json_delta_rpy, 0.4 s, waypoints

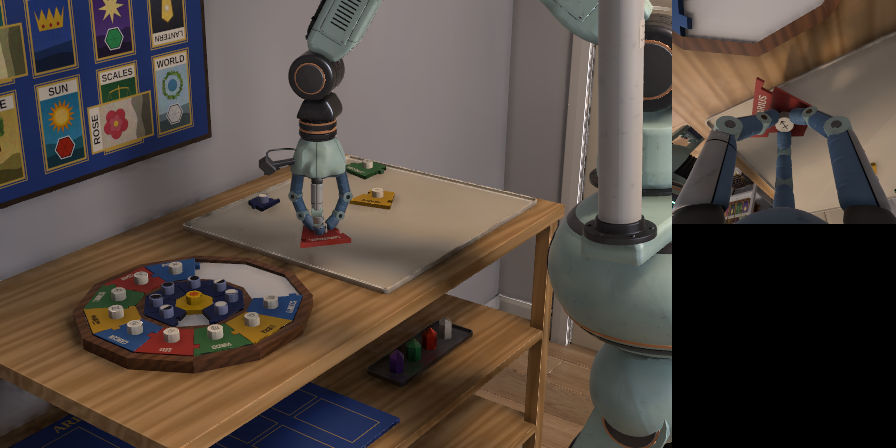R 455 158 78, 1 -1 -100, 58 -81 1, 16, tips 0 -15 146, 14 8 146, -15 9 146. Base. Camera -548 1356 707, 58 -72 -37, -78 -62 -1

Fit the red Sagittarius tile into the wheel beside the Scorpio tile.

{"arm": {"position": {"x": -6.1, "y": 54.2, "z": -0.1}, "rotation": {"roll": 0.3, "pitch": 0.4, "yaw": 37.9}, "grip": 0.01, "thumb": {"thumb_x": 0.0, "thumb_y": 11.8, "thumb_z": -6.1}, "index": {"index_x": -15.9, "index_y": -9.1, "index_z": -9.3}, "middle": {"middle_x": 15.0, "middle_y": -9.1, "middle_z": -8.1}}, "base": {"forward": 0.0, "left": 0.1, "turn_left": 0.0}}
